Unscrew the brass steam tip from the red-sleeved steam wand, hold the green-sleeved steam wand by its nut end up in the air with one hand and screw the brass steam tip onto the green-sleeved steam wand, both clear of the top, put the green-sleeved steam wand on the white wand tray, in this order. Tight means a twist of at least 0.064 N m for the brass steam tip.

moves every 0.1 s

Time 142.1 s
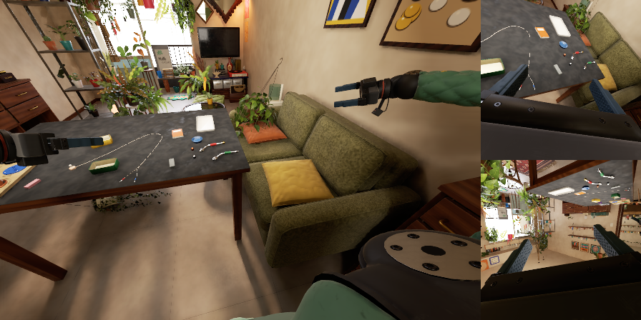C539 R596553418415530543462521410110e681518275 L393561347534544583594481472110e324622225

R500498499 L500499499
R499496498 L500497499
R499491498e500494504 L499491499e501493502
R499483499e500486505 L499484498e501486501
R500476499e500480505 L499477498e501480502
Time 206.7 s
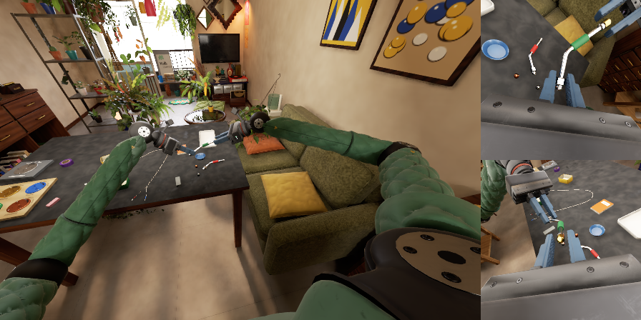C539 R471599408411545506508501600024e636586357 L445613402573563526555470422018e360632283

R500498498520490498500
R500499498537482498500
R499499499545477497500
R499499499546477497500
R499498499547477497500
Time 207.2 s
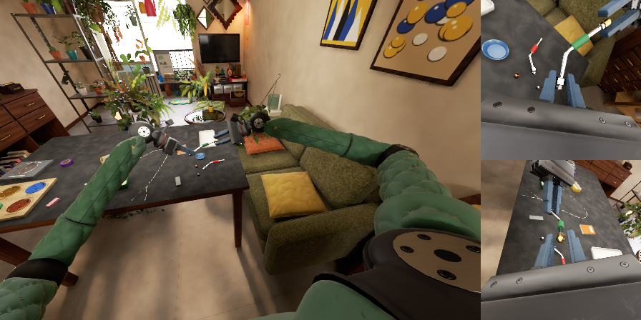C539 R471600408411545506474438574024e636589357 L445613402573563526555470422018e360632283

R499498498548476497500
R499498498548476497500e495506502
R499499498547477497500
R500498498547477497500
R500499498547477497500
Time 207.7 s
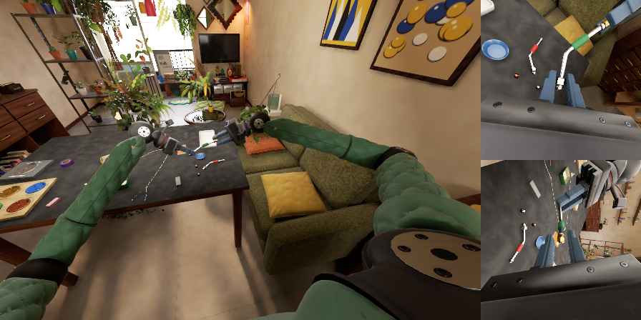C539 R471600407411545506455412486024e635591356 L445613402573563526555470422018e360632283

R499498499547477497500
R499498499547476497500
R499499499547476497500
R500498499547477497500
R500498499547477497500e496505501
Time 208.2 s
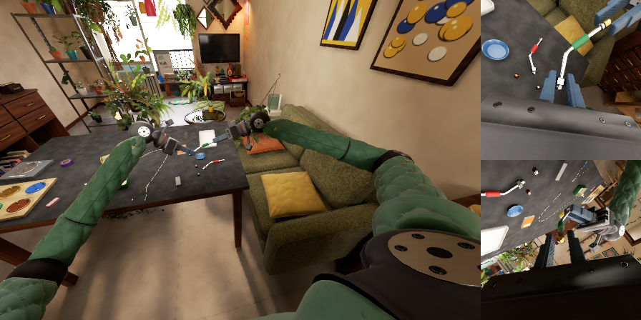C539 R471599408411545507475463411024e634594356 L445613402573563526555470422018e360633283

R499499498546477497500 Le505502503
R499499498547476497500
R499499498547477497500
R499497499547477497500
R499498499547477497500
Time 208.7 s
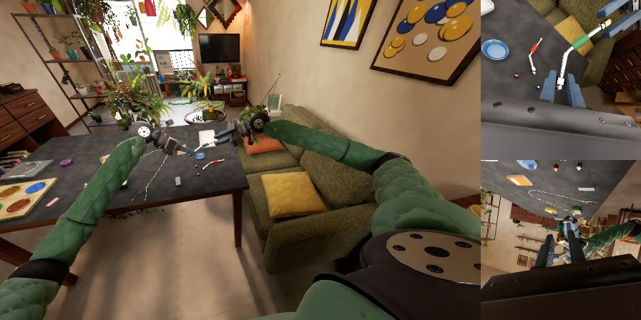C539 R470600408411545507517546413024e634596356 L445613402573563526555470422018e361633283

R500499499547476497500
R500499499547476497500
R499498499546477497500e495505502
R499498498547477497500
R499498498547477497500
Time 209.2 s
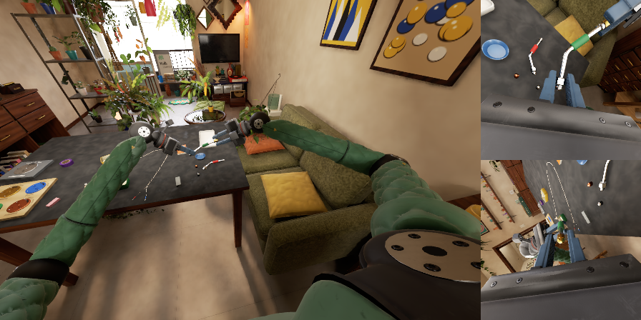C539 R471600408411545507544589490024e633598355 L445613402573563526555470422018e361633283

R499499498544478497500
R500498499529486498500
hold
R500498499502499500500
hold
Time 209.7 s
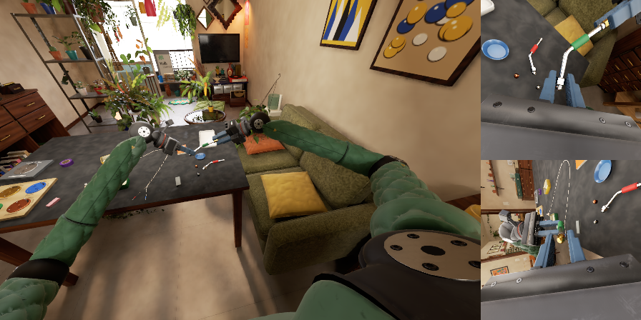C539 R471600408411544507544585528024e633600355 L445613402573563526555470422018e360633283

hold
hold
hold
R499499498500500500476
hold
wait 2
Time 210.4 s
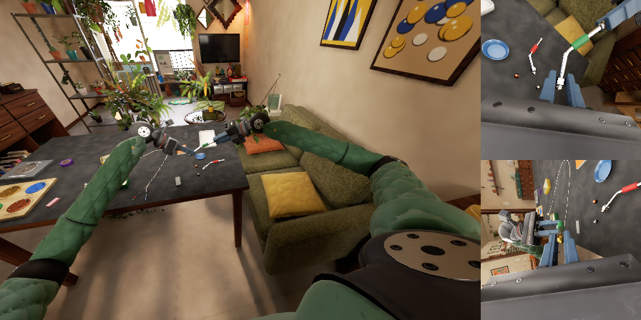C539 R470600408411544506544585528012e633600355 L445613402573563526555470422018e360633283

R500498499489506500500
R500498499469515502500
R499498499454523503500
R499498499450525503500e497496504
R500498498449525503500
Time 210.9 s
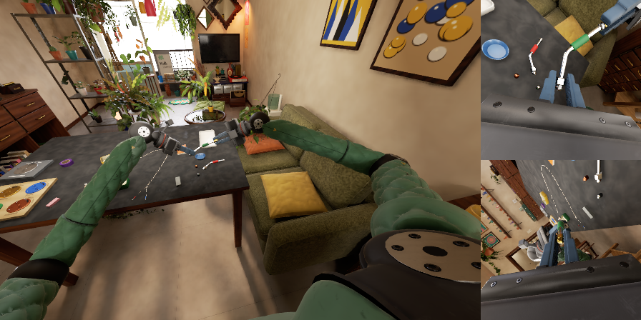C539 R470600408411545506538581456012e633598355 L445613402573563526555470422018e361633283

R500498498450525503500
R499498498449526503500
R499498499449526503500
R499499499449525503500
R500499499449526503500
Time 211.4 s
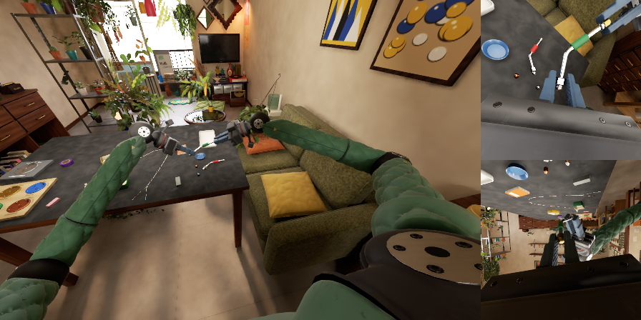C539 R470600408411544506497507400012e634596356 L445613402573563526555470422018e361633283

R500498498450526503500
R499498498450525503500e497496504
R499498499449525503500
R499498499450525503500
R500498499449526503500
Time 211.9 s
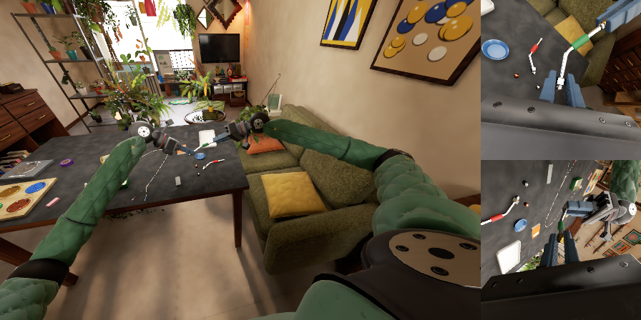C539 R470600408411544506460427445012e635593356 L445612402573563526554470422018e360633283

R500498499449525503500
R499499498450525503500
R499499498450525503500
R499498498449525503500e497495504
R499498499449525503500
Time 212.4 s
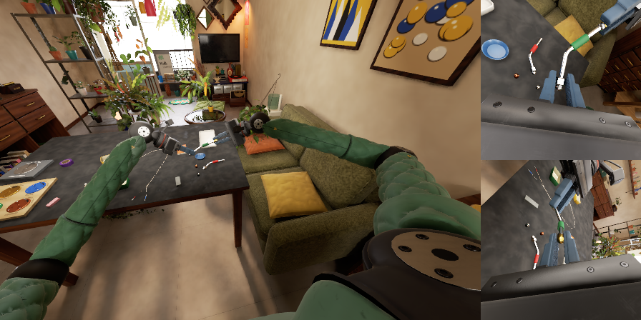C539 R470600408410544506463419545012e635591357 L445612402573563526554470422018e360633283

R499498499449525503500
R499499498450525503500
R500498498449525503500
R499498498449525503500
R499498499460520502500
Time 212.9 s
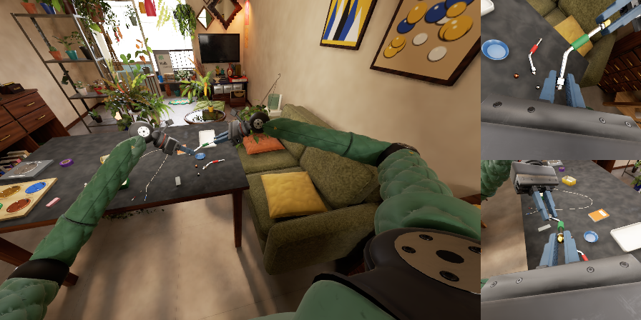C539 R470600408411544507502490599012e636588357 L445612402573563526554469422018e360633283

R499499499481509501500
R500499499494503500500
hold
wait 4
R498498499
hold
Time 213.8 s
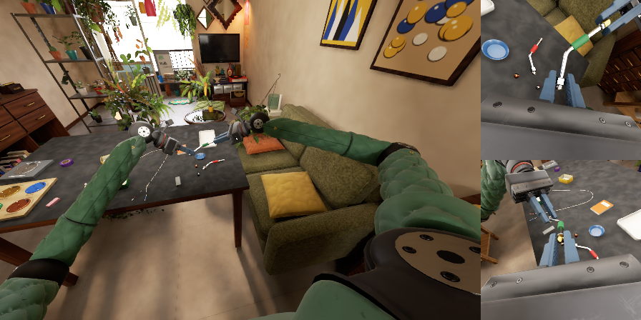C539 R470600408411544507507500600012e636587357 L445612402573563526555469422018e360633283

hold
hold
R499499498500500500512
hold
hold
R500498499
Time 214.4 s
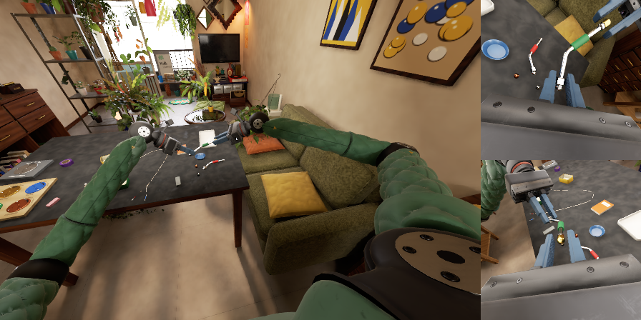C539 R470600408411545506507500600024e635587357 L445612402573563526555470422018e360633283

R500498499512494499500
R500498499532484498500
R499499498545478497500
R499499498551475497500
R499498499551475497500e495506502
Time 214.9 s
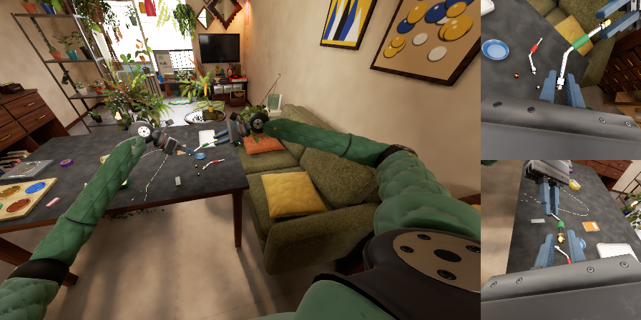C539 R470600408411545506479446581024e635590357 L445612402573563526555470422018e360633283

R499498499550475497500
R499498498552475496500
R500499498551475497500
R500498499551474497500
R500498499551475496500
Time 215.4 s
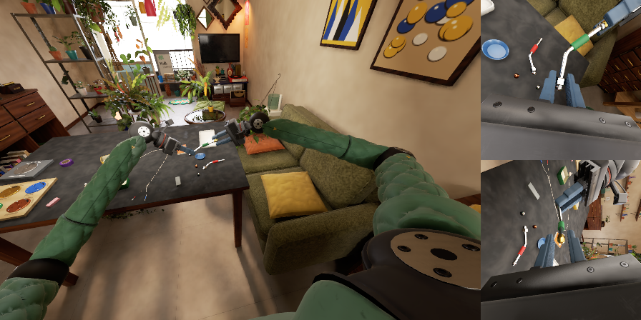C539 R470600408411544506455411492024e635592357 L445612402573563526555470422018e360633284

R499498499552475497500
R499499498550475497500
R500499498550475497500e495506501
R500498499550475497500
R500498499551475497500
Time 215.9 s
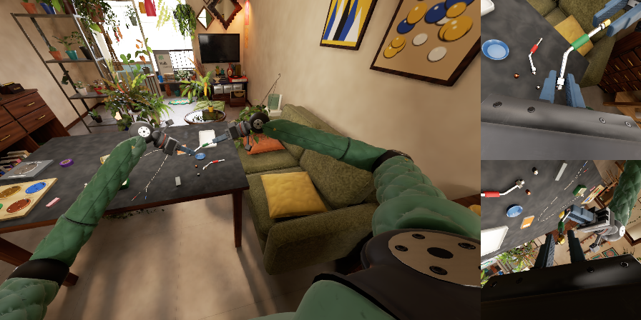C539 R470600408411544506476464410024e634594356 L445613402573563526555470422018e360633283

R499499498552474497500
R499498498551475496500
R499498499551475496500
R499498499550475497500e495506502
R499499499551474497500
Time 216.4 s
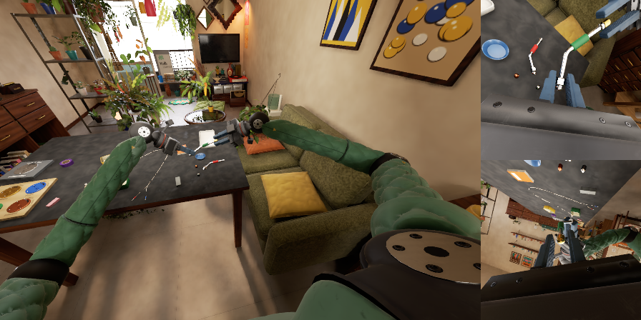C539 R470600408411545506521554418024e633597356 L445613402573563526555470422018e361633283

R500498499551475497500
R500498498551475497500
R500498498550475497500
R499498499550475496500
R499498499539481497500e495504502
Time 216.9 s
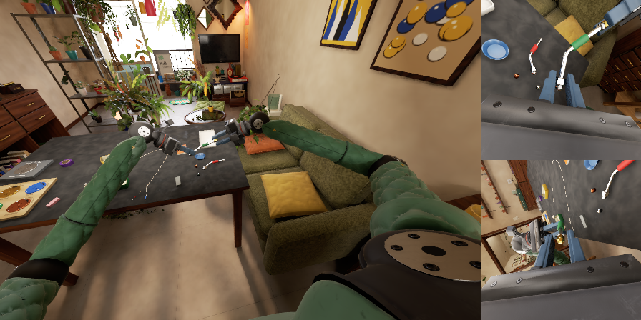C539 R470600408411545506545589509024e632600355 L445612402573563526555470422018e360633284

R499499499519491499500
R500499498506497500500
hold
hold
hold
R500497499
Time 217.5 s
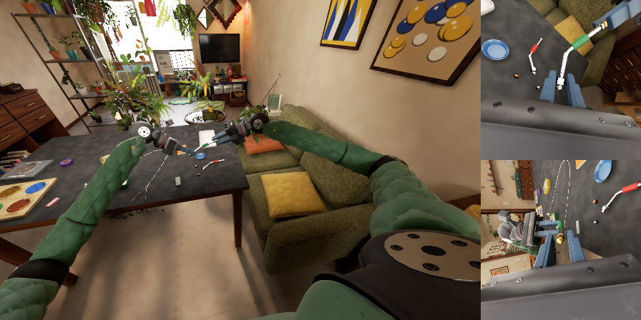C539 R470600408411544506544585528024e633599355 L445613402573563526555470422018e360633283

R501497499
hold
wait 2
R499498498500500500476
hold
hold
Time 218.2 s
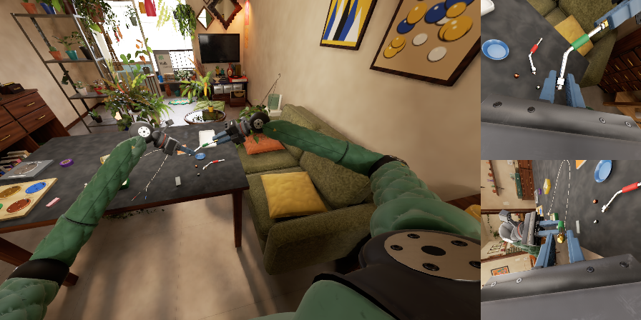C539 R470600408411544506544585528012e633599355 L445613402573563526555470422018e361633283

hold
R500499499
hold
R500498499489505501500
R499498499469515502500
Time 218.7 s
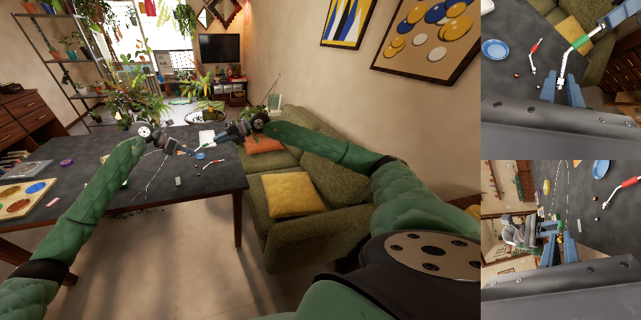C539 R470600408410544506545588515012e633599355 L445613402573564526555470422018e360633283

R499498499455522502500
R499498498450525503500
R500499498449525503500e498497503
R500499499449525503500
R499498499449525503500
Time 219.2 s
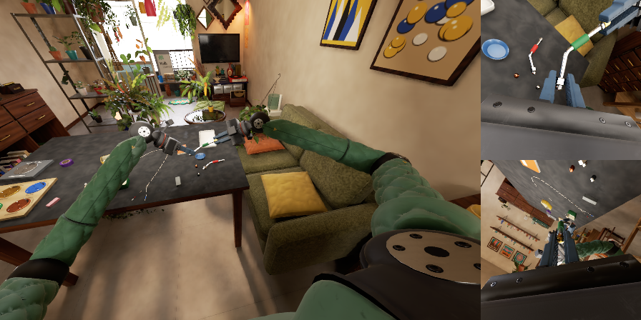C539 R470600408411544506524559423012e634597356 L445613402573564526555470422018e360633284

R499498498449525503500
R499498498449526503500
R499498498450525503500
R499498499448525503500
R500499499450525503500e498496503
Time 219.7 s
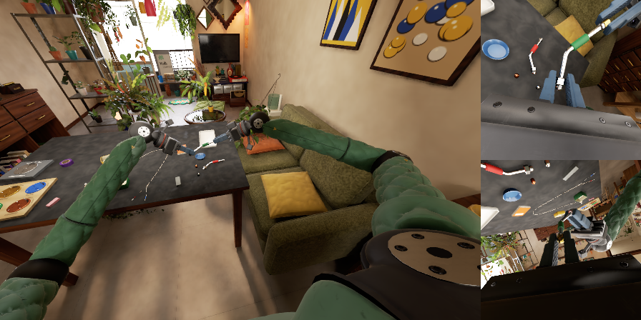C539 R470600408411544506480472406012e634595356 L445612402573563526555470422018e360633284

R500499499449525503500
R500498498448525503500
R499498498450525503500
R499498498450525503500
R499498499449525503500
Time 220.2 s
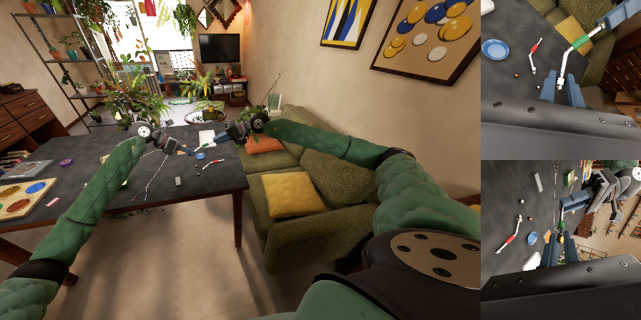C539 R470600408411544506455412484012e635592357 L445613402573563526555470422018e360633283

R499498499448525503500
R499498499450525503500e497495504
R499499498449526503500
R499498498449525503500
R499498498449525503500
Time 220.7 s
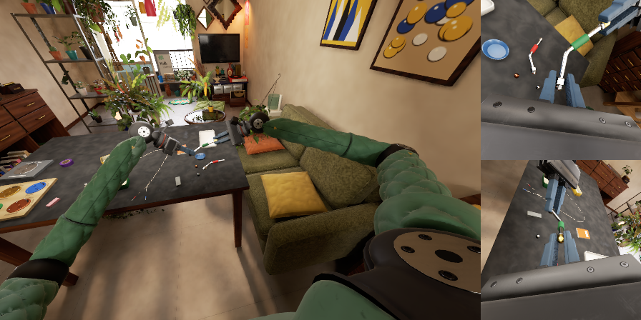C539 R470600408411544506476441577012e635588357 L445613402573563526555470422018e360633283

R499498499449525503500
R499499499449526503500
R499499499461520502500
R499498499481509501500
hold
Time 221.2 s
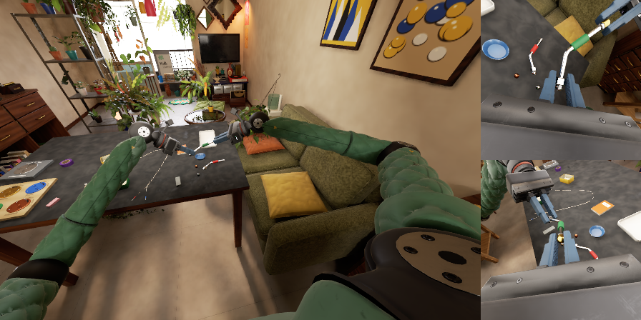C539 R470600408411544505506500600012e636586358 L445613402573563526555470422018e360633283

hold
R500499498500501500512
hold
hold
R499498499
